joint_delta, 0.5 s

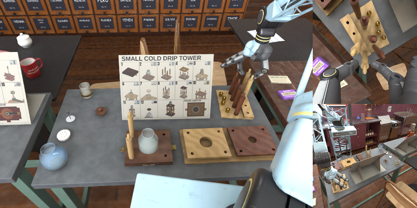R joints 27 57 24 76 -26 52 -58, 847 -180 143, 0 0 -100, 47 88 0, 33, tips 0 -29 175, 30 125 157, 0 27 178, -30 124 157. Torso joints 542. Camera -33 167 765, 70 9 -71, 13 -99 1

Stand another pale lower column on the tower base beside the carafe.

R500499500502500499500488t500506500i500499501m500493500r500500500
